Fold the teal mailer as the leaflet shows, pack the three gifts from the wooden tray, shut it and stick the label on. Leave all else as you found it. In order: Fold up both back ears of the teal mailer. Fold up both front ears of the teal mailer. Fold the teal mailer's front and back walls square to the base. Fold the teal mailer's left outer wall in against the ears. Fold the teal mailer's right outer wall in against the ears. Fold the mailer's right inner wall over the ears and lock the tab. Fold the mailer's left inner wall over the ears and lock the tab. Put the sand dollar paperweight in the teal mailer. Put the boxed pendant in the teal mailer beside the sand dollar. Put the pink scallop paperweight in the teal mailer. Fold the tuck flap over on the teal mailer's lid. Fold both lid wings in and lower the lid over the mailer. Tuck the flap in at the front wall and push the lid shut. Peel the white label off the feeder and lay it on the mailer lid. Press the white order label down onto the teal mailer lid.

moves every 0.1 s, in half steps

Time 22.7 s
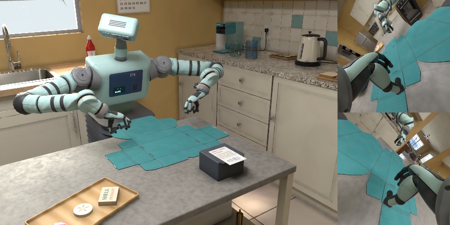C520 R447638564517598505594482529022t513515591i514563591m505537563e347604570 L523638611488598487567517572022t514484590i514437591m505464563e563604702

R500552504502502499500 L496552497498502501500
R500552504 L496550500
R500546504 L496544502500500500500
R499536503 L498536501
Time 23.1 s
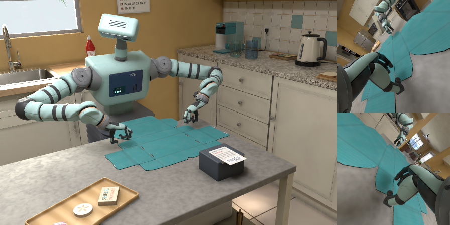C520 R447650564517598506594482528022t513515591i514563591m505537563e347611571 L522649610488598487568518571022t514484590i514437591m505464563e562611702

R499524503 L498526501
R499514503 L498516501
R498506501 L499506503
hold
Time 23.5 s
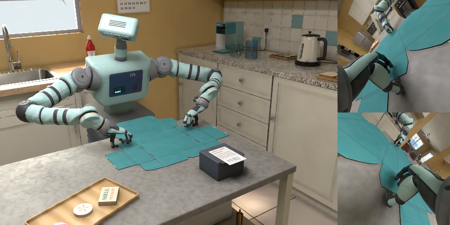C520 R447654564517598506594482528022t513515591i514563591m505537563e347613572 L522654610488598487568518571022t514484590i514437591m505464563e561613702

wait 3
R501500502 L500500500
R501502502
R499502503 L498502501
hold
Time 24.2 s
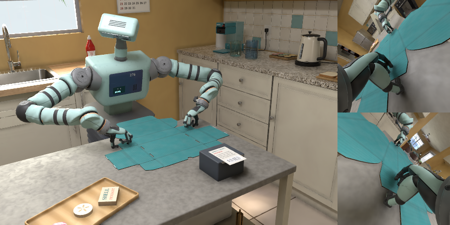C520 R447654564517598505594482528022t513515590i514563591m505537563e348613571 L522654610488598487568518571022t514484590i514437591m505464563e561613702

hold
R501502502
Rt501500501 Lt500501501
hold
Rt502500501
hold
Lt500501502
hold
R499502503500500500500 L499500503
hold
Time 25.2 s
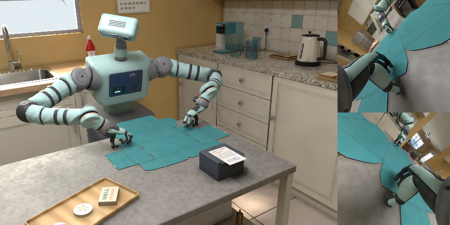C520 R447654564517598505594483528022t513516590i514563591m505537563e348613571 L522654610488598487568518571022t513484591i514437591m505464563e561613702

R504500504 L496500500t500501501
R512500510t502499501 L488500495
R512498510 L486496494
R507492505 L492492497
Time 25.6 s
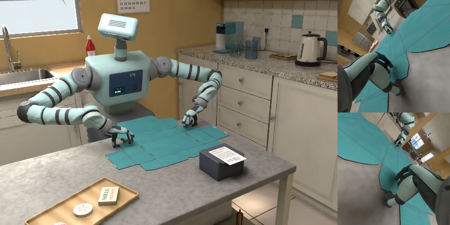C520 R449654565516599505594483528023t514514591i514563591m505537563e349614571 L520653609488598487568517571024t513487592i514437591m505464563e561614700

R505480506 L493480499
R506464508t501502500 L490464498t501497499
R513450512t501503499 L483450493t502496498
R524446517 L473444487t502495497
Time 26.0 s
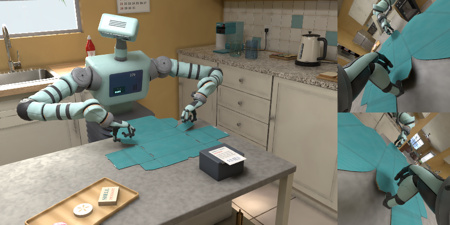C520 R451646567517599505594483528026t513511592i514563591m505537563e350610569 L519645608488598487568517571026t512489592i514437591m505464563e562610699

R533450521502500495500t502505498 L463450481497500504500
R543462527505502488500t502506498 L456464475492500511500t503494497
R549480531507502483500t502507498 L450482472488500515500t504494498
R553500534507500478500 L446500469484500517500
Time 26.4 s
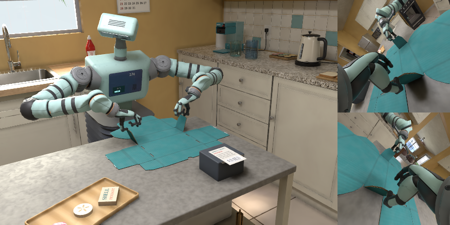C520 R459637572525597507593474527020t513517589i514563591m505537563e355609566 L509637603482596481567526570018t513480588i514437591m505464563e562610693

R556520535508500476500t503504500 L445518467484500517500t505499501
R557534534508500476500 L448530468482498518500t504504503
R552532532506500477500t501497502 L450526472483498515500t502503502
R539532532503500483500t500497501 L453530479487500509500t500503502
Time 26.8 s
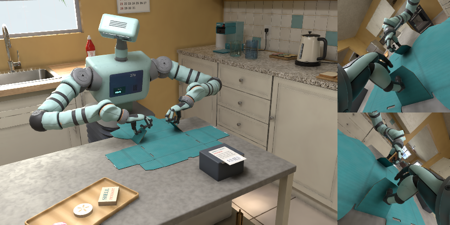C520 R472644579539591513587459526019t516519590i514563591m505537563e362622567 L498644595471591471563541566020t517482590i514437591m505464563e559622688

R527532527502502490500t499497501 L461532486492500506500t498502501
R518530518t499497501 L476530492t498502501
R511522508t498498501 L488522495t497501501
hold
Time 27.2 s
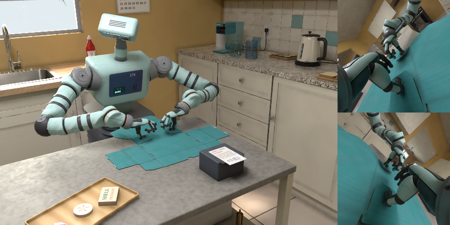C520 R475650582542590513586456525022t515515591i514563591m505537563e365629569 L494649593469590469562544565022t515485591i514437591m505464563e555629685

Lt498501500
hold
Rt499499500
hold
Lt499500500
Rt499499499
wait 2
Rt499500500 Lt500500499
hold
Rt500500501 Lt501500500
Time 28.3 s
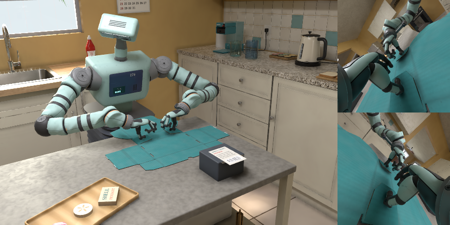C520 R475650582542590513586456525022t513515590i514563591m505537563e365629569 L494649593469590469562544565022t513485590i514437591m505464563e555629685

Rt501500500 Lt501500500
Rt501500500
Rt501500500 L498500501t501500500
Rt501500500
Lt501500500
Rt501500500
hold
R498496501 L499496503t502500500
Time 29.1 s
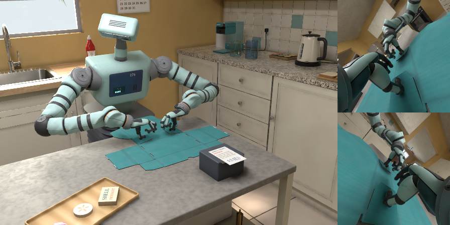C520 R475650582542590513586456525022t514515590i514563591m505537563e365629569 L494650593469590469562544565022t514485590i514437591m505464563e555629685

R493484499499500503500t501500500 L504484504501500497500
R486468494498500505500 L513466509504500496500
R476452483496500509500 L525450514507500492500t501500501
R467442474496500513500 L538444517511500490500t500500501
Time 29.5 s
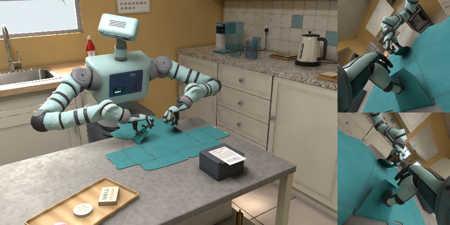C520 R471642579537592511589462526022t515515590i514563591m505537563e363623567 L498642595474593473564538567022t516485591i514437591m505464563e558622686

R465442462496500518500t499500500 L551444512512500489500t498500500
R469450444494500519500 L564448503513498487500
R477462424495502516500 L579462487513496487500
R488478410497504515500t499500500 L587478469512496489500
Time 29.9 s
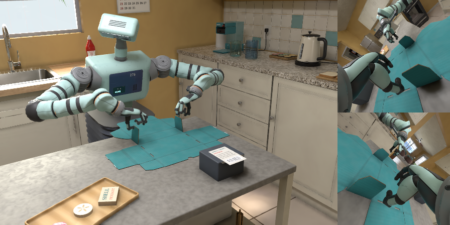C520 R465633564525597507593474526022t514515590i514563591m505537563e361610564 L514633594483597482565525571022t514485590i514437591m505464563e562610686

R501496396497506513500 L592496451510496493500
R513508388497506508500 L594508439506494495500
R521518386498508505500 L593518431504492494500
R523526390497508504500 L589524428502492495500
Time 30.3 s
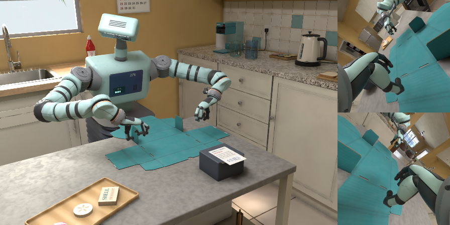C520 R468636539519598506596480522022t514515590i514563591m505537563e371609561 L535636580487598486563519575022t514485590i514437591m505464563e560609676

R524534398496506504500 L579534431
R528540410 L567540437500496496500
R526542428496504502500 L551544445500496496500
R524540450 L536540455
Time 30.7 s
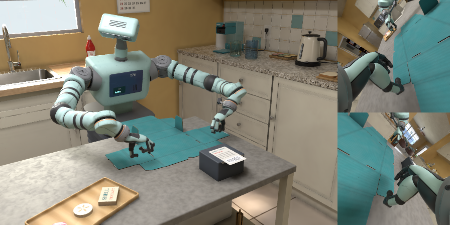C520 R473645520517598505596482520022t514515590i514563591m505537563e388612560 L549645567487598487562518576022t514485590i514437591m505464563e554612661

R514524475 L517524476
R504508496
hold
hold
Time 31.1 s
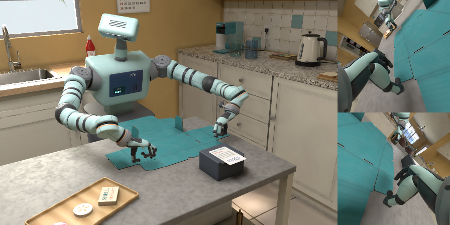C520 R475647518517598504596482520022t514515590i514563591m505537563e392613560 L550647565489598486562518577022t514485590i514437591m505464563e551612657

hold
hold
hold
R499498503
hold
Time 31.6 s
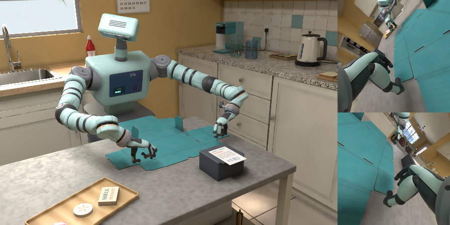C520 R475647518517598504596482519022t514515590i514563591m505537563e392613560 L550647565489598486562518577022t514485590i514437591m505464563e551613657

hold
R500508500 L502510499
R502520499 L504524496
R501524502 L503528496
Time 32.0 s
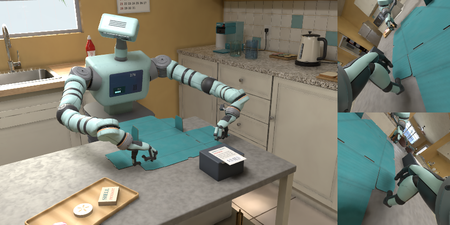C520 R475651518517598504596482519022t514515590i514563591m505537563e394614560 L551651564489598486562518577022t514485590i514437591m505464563e550614656

R499522503 L500522500
R500514504498500501500 L497514504
R501508506 L495510503
R507502510 L488504499
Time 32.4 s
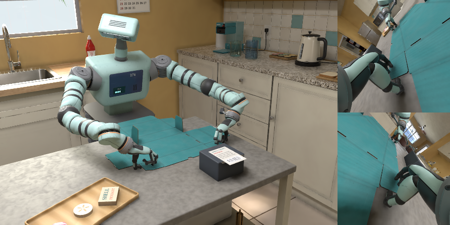C520 R476654518517599503597483520022t513515590i514563591m505537563e394616561 L551654563489598486562518577022t513484590i514437591m505464563e549616655

R513498512 L484500495
R510494506 L488494495t500500501
R507486505 L491486496
R508470507t501502500 L489472496
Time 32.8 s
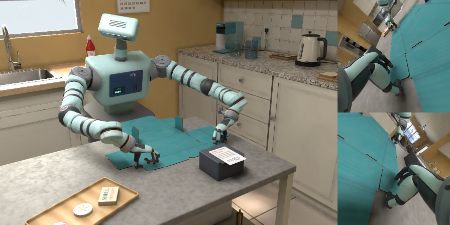C520 R477653519516599503597483520024t512513591i514563591m505537563e395616561 L549653562489598487562517577024t512487592i514437591m505464563e549615654

R510454511 L487456496500500500500t502497499
R518444518t502504499 L476444492
R530444523501500497500 L465444484498500501500t503495498
R539456528503500492500t504505498 L457456477494500505500t504495498
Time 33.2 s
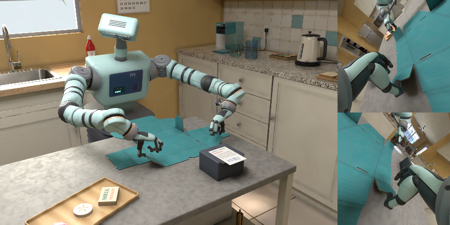C520 R482641522518598503596482520025t511513591i514563591m505537563e396611560 L545641560489598486562518576024t511487591i514437591m505464563e549611653

R547472530503500485500t504506498 L451470473488500511500t505494498
R551492535505500479500t505505499e516516505 L444490470485500514500e487516488
R554510535506500477500t505504500 L443510466483500515500t506496500e484528490
R555528533506500477500t505500501 L445528467481500516500t506500501e480542492
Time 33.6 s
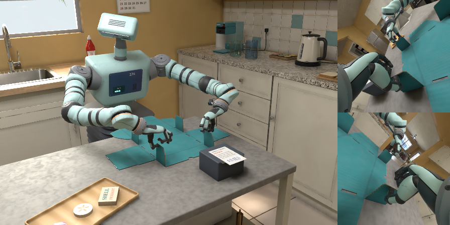C520 R493639529531595506593468519017t515520589i514563591m505537563e399612561 L533639553480595475560532574017t515480589i514437591m505464563e547612651

R553534529506502477500t503496502 L448538468481498516500t504504502
R543526532503502480500 L452528475484498513500t501503501
R534530532500500487500t499497501 L456530484488500508500t499503501
R523530524 L468528489t499503501
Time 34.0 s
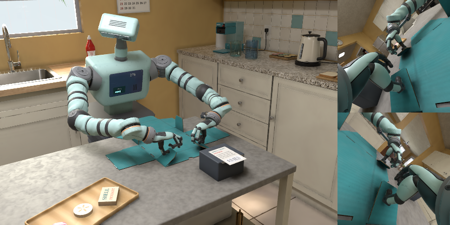C520 R503646535542590508588457518021t516517590i514563591m505537563e403621564 L524647547472590466556544570021t516483590i514437591m505464563e542621649

R513528513t498498501 L483528493t498502501
R505516506 L492516497t498502501
Rt498499501 Lt498501501
Lt498501500
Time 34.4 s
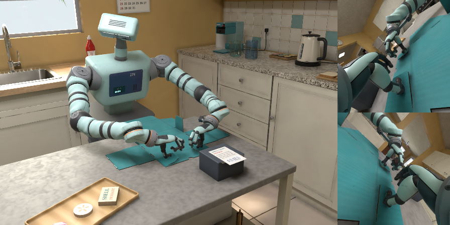C520 R504649536542590508588457518022t514515591i514563591m505537563e404623566 L522649547472590466556544570022t515485591i514437591m505464563e540623648

Lt498500500
Lt498500500
Rt499499500 Lt498500500
Lt498500500
Lt498500500
Lt498500500
hold
Rt498500500
hold
R497498499 L501498502
R494486496501500502500 L507486505501500497500
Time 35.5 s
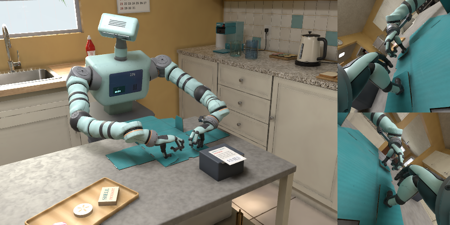C520 R504650535542590508588457518022t513515591i514563591m505537563e404623565 L522650547472590466556544570022t513485591i514437591m505464563e540623648

R488470495500500504500 L513468509504500496500
R484456499497500508500 L513448513508504494500
R482448505496498513500t501499499 L513436516511508490500
R485446519495496521500t501500500 L516434519511510481500t501500500
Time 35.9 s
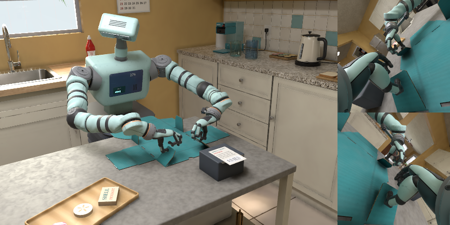C520 R501642534536593507591463519022t512515590i514563591m505537563e402617563 L526640549476593472560537571022t512485591i514437591m505464563e543616648

R489450535495496525500 L517440520508514476500t502497500i500502501
R490462555494492528500 L519450524503518467500t502495500i500505501
R488478573494490528500 L522464525498520461500
R483496587494490523500 L525480528490520458500i501505500
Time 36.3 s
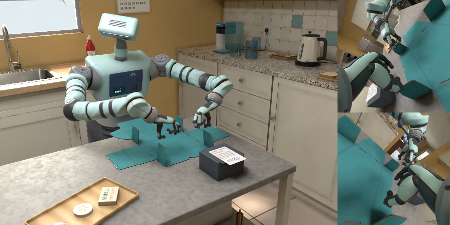C520 R498634546517599503595483525022t513515591i514563591m505537563e401608560 L531630553497597476575518563016t514481591i514441592m505464563e546606648

R478510594497488520500e488486495 L526492529485518458500t500498500i500504500
R476520595497488517500e489492496 L523500527485514463500t500498500e521498528
R476522590497488513500 L520502521487512471500t500498500i500501500e515498521
R480518580498490510500 L511500512495508485500t500500499i500502499
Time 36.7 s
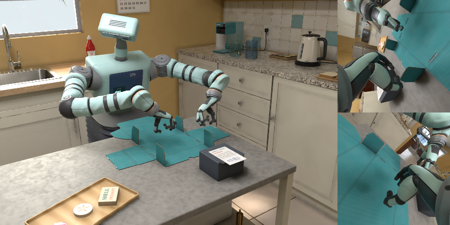C520 R492639565504600500594496533022t513515591i514563591m505537563e397605559 L537630558520591465585502553012t514478591i514444592m505464563e551605655

R483514564500492509500 Lt500497498i501506497m500500498
R489508537 L498496501500500500500t500501500i500501500m500500499
R496500513501498502500 Lt501499501i500498501m500500501
Lt500500501m500500501
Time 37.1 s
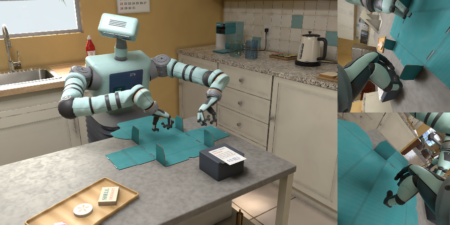C520 R490641574500600500593500536022t513515591i514563591m505537563e397605559 L538630558521591464586500552010t514478590i515446591m505464562e551605655

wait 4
R499496503
hold
hold
hold
Rt501500501i500501502
Rt501496506i500506508m500500509
Rt501487512i501516513m499512529
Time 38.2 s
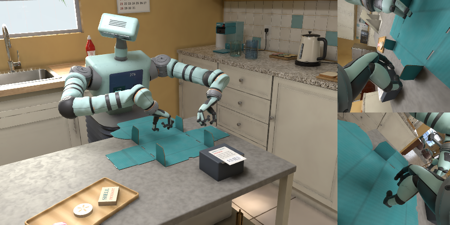C520 R490641574500600500593500536024t514514592i513565595m505536565e397605559 L538630558521591464586500552010t514477590i515444592m505464562e551605655

Rt502479512i502520511m498537540
Rt500480507i504515505m499549532
Rt499487501m500541513
Rt498494499i502504499m500521501
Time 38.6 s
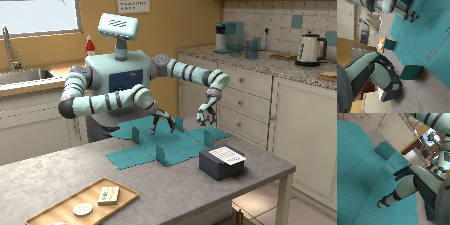C520 R490641574500600500593500536079t514492604i517586605m503581606e397605559 L538630558521591464586500552010t514477590i515444592m505464562e551605655

Ri501503499m500509499
hold
Rt499501500i500498500m500498500 L498498501
R498504501t500506501i500492501m500491500 L500510496
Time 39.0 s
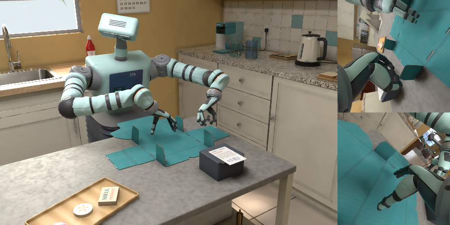C520 R490641574500600500593500536081t513490604i517588605m503589605e397605559 L538630558521591464586500552010t514477590i515444592m505464562e551605655

R496512502t500508501i500491501m500488500 L501524488
R496518502t500507500m500495500 L503530483
R497524504t500505500i500495500m500495500 L503530483499498498500
R497526504i500499500m500499500 L502528486
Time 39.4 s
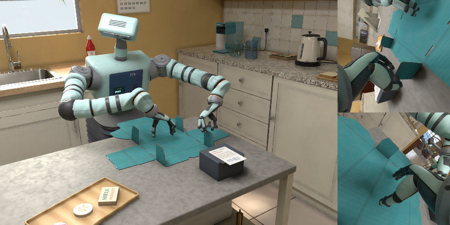C520 R490645574500600500593500536067t513499604i517579605m503579605e397608559 L539637555521591464585500552010t514477590i515444592m505464562e549608652

R497524504500498500500t500505501i500497500m500497500 L503522492
R498522501t500502500i500499500m500499500 L502516495
R498518501t500505500i500498500m500499500 L503512496
R499514503t500510500i500494500m500497500 L502506499
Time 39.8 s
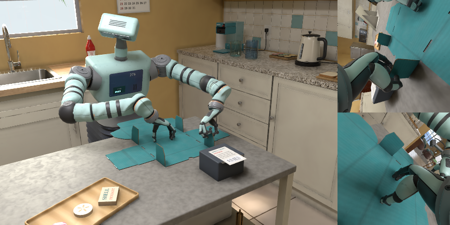C520 R490651574500600500593500537061t513503605i517577605m503577605e396611560 L540641553522591464585500552010t514477590i515444592m505464562e547610651

R499512503t500499500i501500500m500499500
R496512502m500500501
Rt500498500 Lt500498500i500502500
Lt500495500i500505500
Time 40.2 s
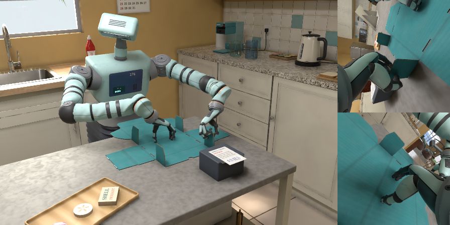C520 R490651574500600500593500537059t513504605i518575605m503576605e396612560 L540642553522591464585500552010t514477590i515444592m505464562e547610650

Rt500497500i500502500 Li500505500
Ri500502500m501501501 Li500505500
Li501505500
Rt500497500 Li501505500
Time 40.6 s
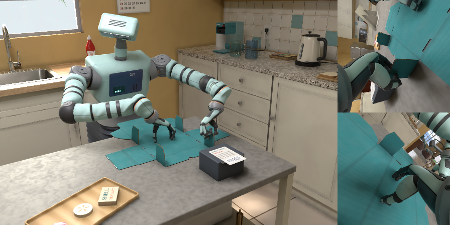C520 R490651574500600500593500537060t513503605i518577606m503576605e396612560 L540642553522591464585500552003t514472591i515450592m505464562e547610650

Lt500504500i501505500
Rt500496500 Li500505500
Ri500499500 Lt501499499i500502499
Rm501502501 Lt501493498i501503497m500500498
